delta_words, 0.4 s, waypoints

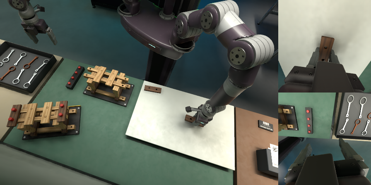R -488 595 628, 0 100 0, -100 0 4, 94. L 368 795 251, 0 100 0, -36 0 -93, 35. Base. Camera 819, 5 88 47, 100 -5 0

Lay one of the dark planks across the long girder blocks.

R left 1 tipaway 0 L left 123 up 48 away 49 cw 17 close 8 B500500500
